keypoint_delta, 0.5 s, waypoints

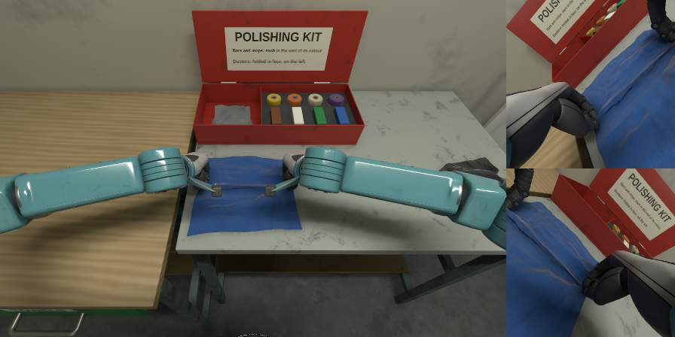R 93 517 354, 0 100 0, -7 0 100, 0, tips 16 44 122, 22 57 125, 4 58 124. L -127 517 353, 0 100 0, -7 0 -100, 0, tips 16 -43 122, 20 -56 125, 4 -57 124. Base. Head 0 52. Camera 1353, 0 78 62, 100 0 0

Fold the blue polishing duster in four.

R500478500500500500500500500t501511496i499491497m500497499 L500478500500500500500500500t501488496i500511496m500503499 B500500500
